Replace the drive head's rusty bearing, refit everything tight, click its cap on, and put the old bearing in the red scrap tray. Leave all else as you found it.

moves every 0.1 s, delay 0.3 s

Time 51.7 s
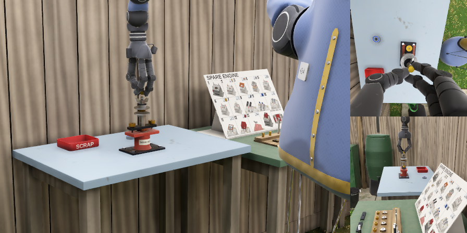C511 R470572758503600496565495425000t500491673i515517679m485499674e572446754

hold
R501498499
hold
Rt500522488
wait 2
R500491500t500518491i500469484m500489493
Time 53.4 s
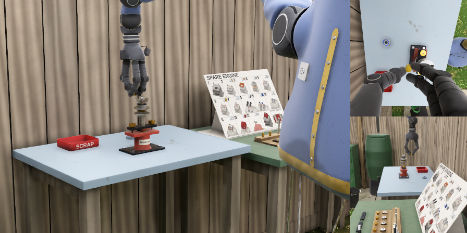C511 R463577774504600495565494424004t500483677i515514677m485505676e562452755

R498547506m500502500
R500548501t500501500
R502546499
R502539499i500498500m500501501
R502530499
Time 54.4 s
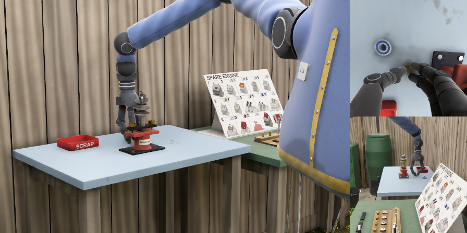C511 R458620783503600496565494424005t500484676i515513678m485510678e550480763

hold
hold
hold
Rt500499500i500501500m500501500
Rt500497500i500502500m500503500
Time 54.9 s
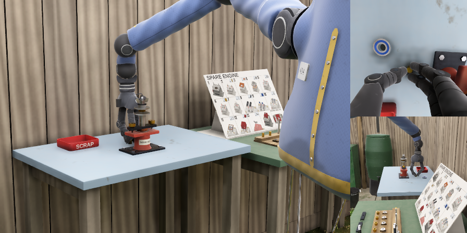C511 R458622783503600496565495424003t500485676i515513678m485508678e550480763

Rt500496500i500504500m500505500
Rt500494500i500506500m500508500
Ri500507500m500510500
hold
hold
hold
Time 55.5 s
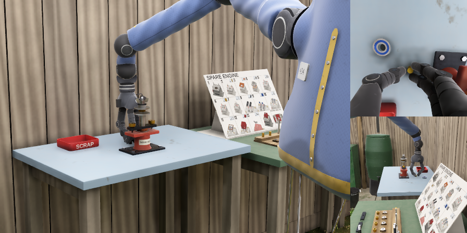C511 R458622783503600496565495424011t500481676i515516678m485513678e550481763

R501494499
R501483499
R502469499
R502455499
R501446499
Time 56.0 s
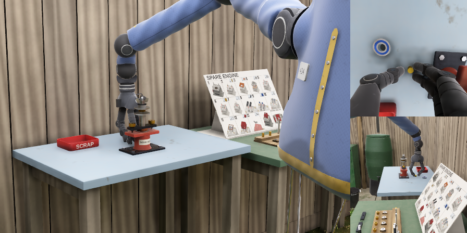C511 R458621783503600496565495424020t500478676i515521678m485520678e550480763

R500443499
R501444499500500500500t500493500i500506500m500507500
R503445497501500501500t500485500i500515500m500515500
R505446492504500503500t500484500i500516500m500517500
R510454484507500506500e527465489
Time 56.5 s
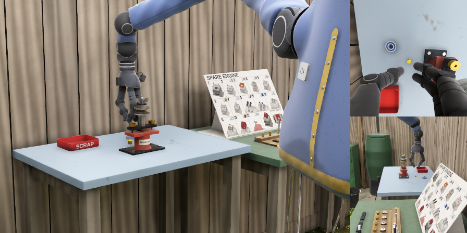C511 R458598783503600496565495424020t500478676i515521678m485520678e554465760

R515462477509500508500
R520473470511500509500
R522483464512500511500
R524489461512500511500
R525495460512500511500
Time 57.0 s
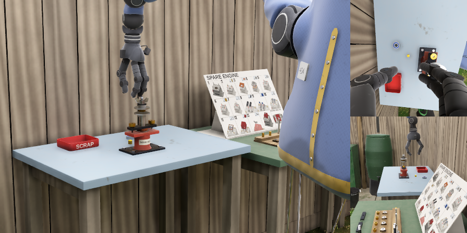C511 R461573778494600506565508424054t500461676i515537678m485538678e569446753

R522505463511500510500
R515520474507500507500
R508529487503500503500
R503527496
R501518499500500500500
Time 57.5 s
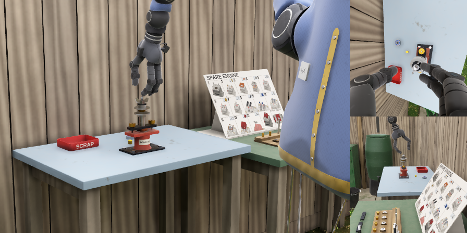C511 R473569758475592529560539430055t500461676i515538678m485538678e589438750

R502508499
R502502498
hold
hold
R501499499
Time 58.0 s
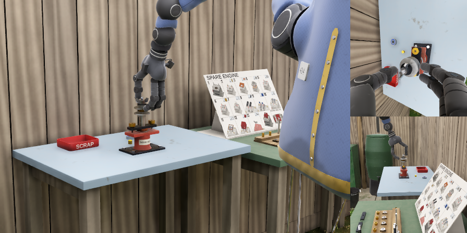C511 R474581756473591532558542431055t500461676i515538678m485538678e586443753

hold
hold
hold
hold
hold
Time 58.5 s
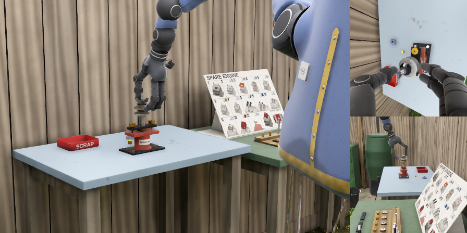C511 R475581755473591532559542431055t500461676i515538678m485538678e586443753

hold
R501498500
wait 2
R499499496
R497499492
R496499491
R498498491
R500498492
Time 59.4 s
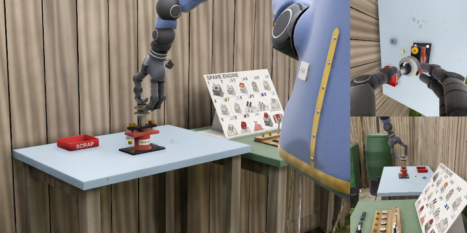C511 R474581755473591532559542431055t500461676i515538678m485538678e585443753

R501498491
R502498490t500502500
R503498490
R504498490t500506500
R505498490t500508499
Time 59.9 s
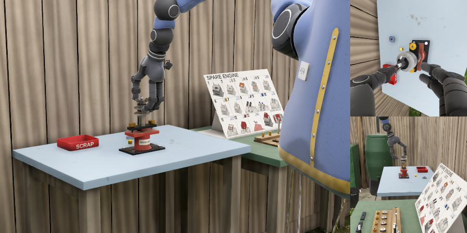C511 R473581751473591532558542430060t500456677i515538678m485538678e583444754

R507498491t500509499
R508498493t500510499
Rt500510498
Rt500510498
hold
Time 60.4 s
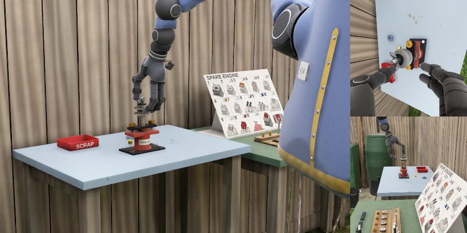C511 R474581747472591532558542431059t500457677i515538678m485538678e583443753

Rt500507499
hold
R504499497
R512499494t500504499
R520499494t500503499
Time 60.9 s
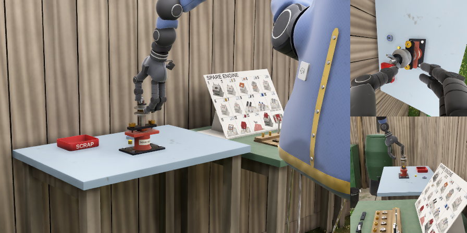C511 R475581747472591532559542431053t500463676i515538678m485538678e583443753

R526498503t500502500
R525497515t500500501
R514498527t500499501
R499499531t500497500
R482499524t500495500
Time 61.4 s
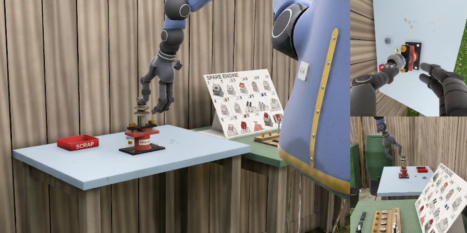C511 R483581747472591532559542431050t500466676i515538678m485538678e588441752

R472499512t500494500
R470498495t500493501
R476498480501500500500t500494501
R489497470
R505498467
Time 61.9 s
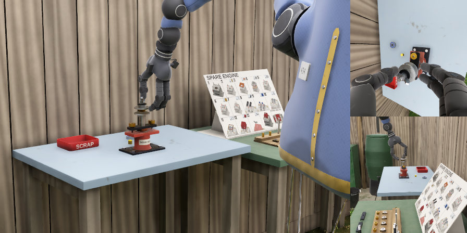C511 R477581758473591532559542431052t500463676i515538678m485538678e590442752

R521498474
R531498487t500503500
R532498504t500504500
R525498519t500505500
R511499529t500504500
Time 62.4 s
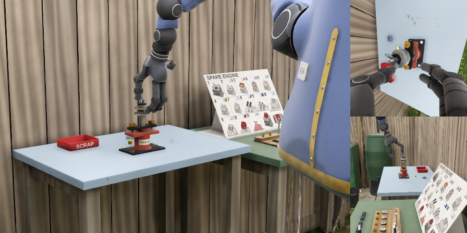C511 R477581745473590533559543431060t500455677i515538678m485538678e583443753

R495499532t500502500
R480499523
R471499509
R472498492t500498500
R479498479t500497500
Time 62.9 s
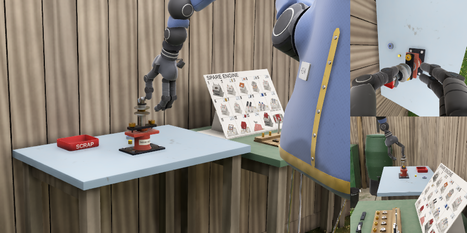C511 R483581756473591532559542431052t500463677i515538678m485538678e594440751

R491497475t500497500
R502498477t500498500
R507498484
R507498490
R505498495t500503499
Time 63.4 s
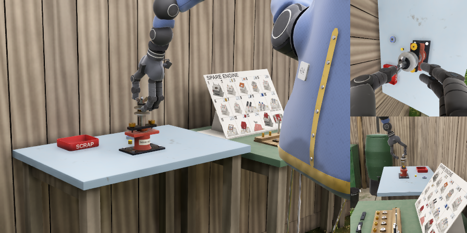C511 R473581751473591532559542431057t500459677i515538678m485538678e583445754

Rt500504499
Rt500505499
hold
R503498497t500505499
R510498492
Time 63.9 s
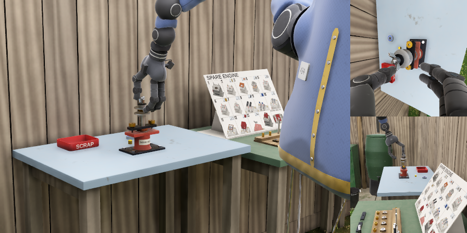C511 R474581747473591532559542431058t500458677i515538678m485538678e583444754

R518498491t500505500
R526498498t500505500
R528498511
R519498524t500503500
R505498531
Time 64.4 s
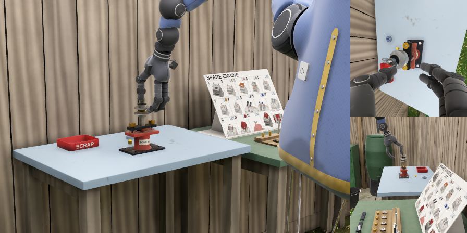C511 R479580745472590532559543431055t500461676i515538678m485538678e585443753

R487499527t500498500
R475499517t500497500
R469499501t500495500
R473498485t500494501
R484498472
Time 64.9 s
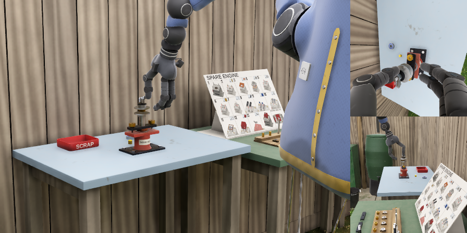C511 R481580757472591532559542431050t500466676i515538678m485538678e594441752

R499498466t500496501
R516498471t500499500
R527497482t500502500
R532497499
R529498514t500505499
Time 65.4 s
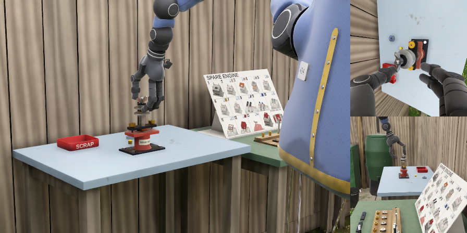C511 R473580748473591533559542431059t500457677i515538678m485538678e583445754

R517498527
R501499532t500503499
R484499526
R474499514t500499501
R471499497t500497501
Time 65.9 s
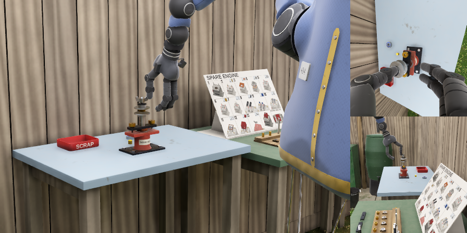C511 R485580752472590533559543431054t500462676i515538678m485538678e594440751

R475498483t500496501
R487498477
R498498478t500498500
R504498483
R506498489t500501500
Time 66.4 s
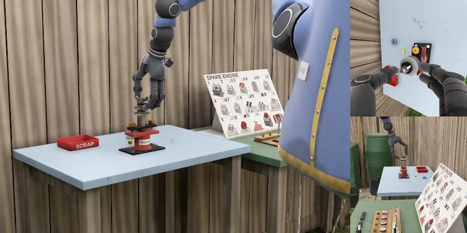C511 R473580754473591532559542431055t500460677i515538678m485538678e586445754

R504498494t500502500
R502498498t500502500
hold
hold
R501489499
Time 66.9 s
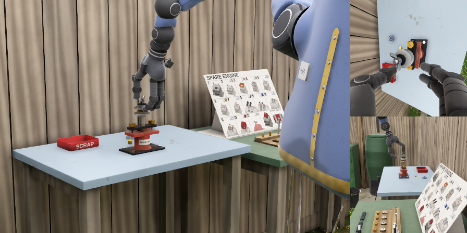C511 R474580748473591533559543431056t500459677i515538678m485538678e583445754

R501479500499499499500
R500473505495493495500
R499472511492486491500t500505500i500496500m500496500
R497476515490481489500t500512500i500488500m500489500
R496484516489480487500t500512500m500489500
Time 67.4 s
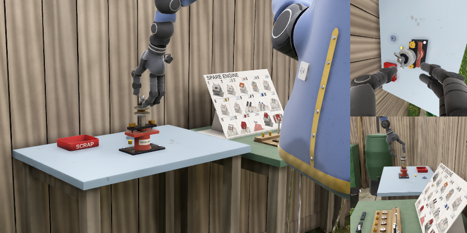C511 R474575748474591531561540432055t500460677i515538678m485538678e585443753

R496496516489480485500t500512500i500488500m500489500
R495506515491480484500t500506500i500495500m500496500
R496518511493481486500t500504500i500495500m500496500
R498524508495485488500m500496500
R500520504498491493500t500502499i500499500m500499500
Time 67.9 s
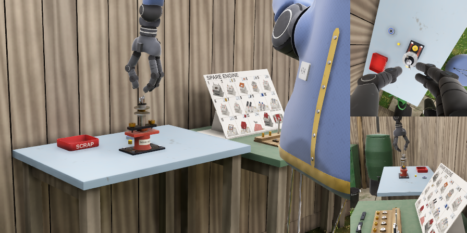C511 R472567756490599505588511453029t500474677i515525678m485527678e585439751

R501511501t500501500i500499500m500498500
R503504499501499500500t500502499i500499500
R503501499
R501500499t500499500m500498500
R500500499
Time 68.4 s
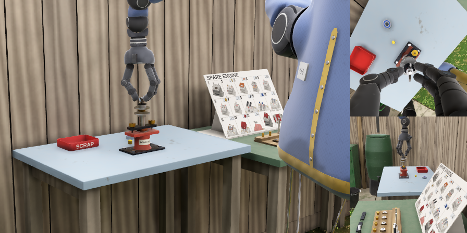C511 R471577759505600498595495470023t500477676i515522678m485523678e568442751

hold
hold
hold
Rt500503500i500496500m500497500
Rt500504500m500496500
Rt500504500i500495500m500496500
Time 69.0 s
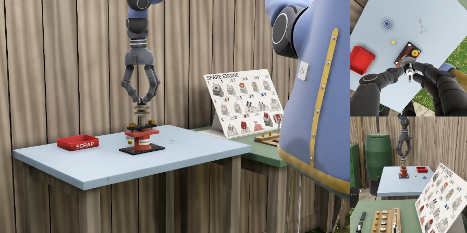C511 R471578759505600499595495470022t500477676i515521678m485521678e567443751

Rt500504500i500495500m500496500
Rt500504500i500495500m500496500
Rt500504500i500495500m500496500
Rt500499500i500495500m500496500
Rt500502499i500499499m500499499
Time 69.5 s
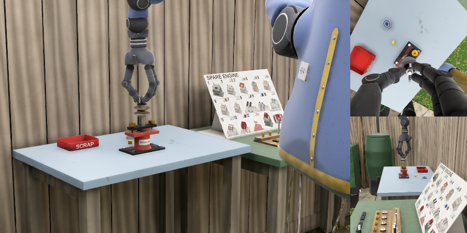C511 R471578759505600499595495470012t500482676i515516678m485517678e568443751

Rt500506497i500497498m500497498
Rt500510496i500496497m500495497
Ri500494498m500493498
Rt500507497i500496498m500494498
Rt500505499i500497499m500495499
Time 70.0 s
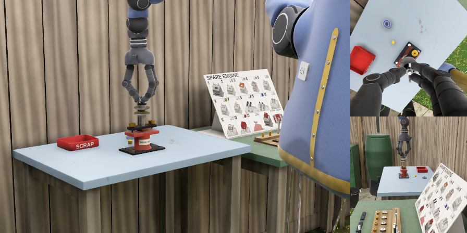C511 R471578759505600499595495470008t500483676i515513678m485515678e568443751

hold
hold
R501498499500489500500m500495498
R501498498500478500500
R501498498500475500500
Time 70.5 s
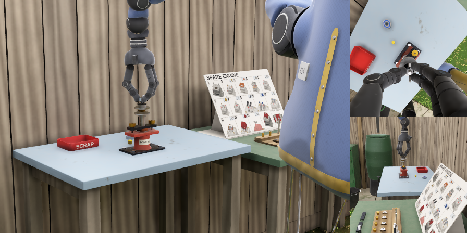C511 R471578759505600499595495470008t500484676i515513677m485515678e568443751

R501496498500479500500t500507497i500495499m500494498
R502487499500487500500t500508496i500495498
R502477499i500494498m500493497
R505470499500501500500t500506497i500496498m500494497
R509470499500504500500t500505498i500497499m500495498
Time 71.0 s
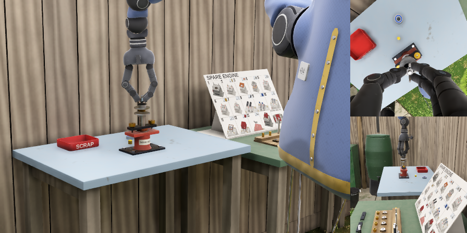C511 R471577759505600501600495505008t500484676i515513678m485515678e565439749

R518487499500510500500t500506498
R527508499500515500500t500505498
R533527500500521500500
R534538500499525500500
R532544499500527500500t500506498
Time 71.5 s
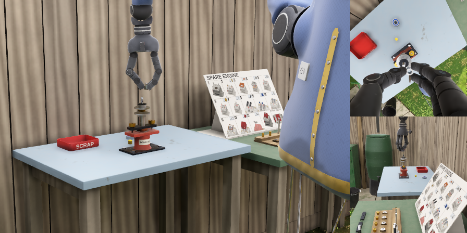C511 R477567759505600500600495496008t500484676i515513678m485515678e572433745

R529546498500528500500t500507498i500496498m500494498
R526545498500526500500t500508497i500495498m500493498
R525547498500524500500
R523548499501522500500t500508497m500492497
R520549499500519500500i500494498
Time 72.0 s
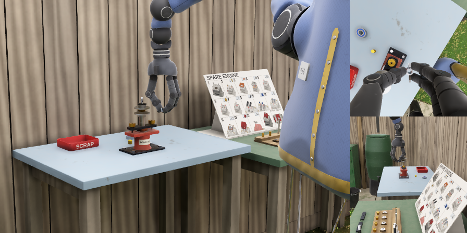C511 R493590759504600497587495451008t500484676i515513677m485515678e583444754

R515544500500513500500
R510537499501508500500
R506525499
R502513498
R501504499500500500500
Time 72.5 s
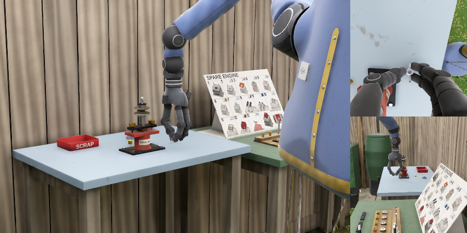C511 R503616758504600496566494425007t500484676i515512677m485515678e584457760

Rt500505498i500497499m500495498
hold
hold
Rt500503499i500498499m500497499
Rt500501500i500499500m500499500
Rt500499500i500501500m500501500
